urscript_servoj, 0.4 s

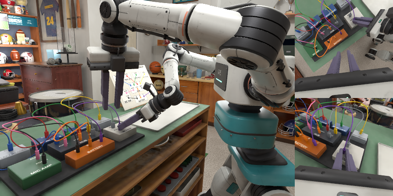R joints 108 -12 -118 93 -124 83 123, 541 69 69, 81 -13 -57, -16 -99 0, 10. L joints 128 53 -111 84 -61 87 -27, 516 286 225, 16 -25 -96, -84 -54 0, 25. Torso joints 337. Base. Camera 343 834 380, 12 -97 -23, -99 -12 1
servoj([1.8868, -0.2101, -2.0513, 1.6207, -2.1656, 1.4544, 2.1491]) # right
rq_move(234) # right
servoj([2.2369, 0.9249, -1.9352, 1.4722, -1.0612, 1.5243, -0.4682]) # left
rq_move(206) # left
set_torso([0.337])
set_base([0.000, 0.000, 0.0000])

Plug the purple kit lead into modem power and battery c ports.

servoj([1.8865, -0.2072, -2.0503, 1.6195, -2.1612, 1.4521, 2.1447]) # right
rq_move(206) # right
set_base([0.000, 0.000, -0.0003])
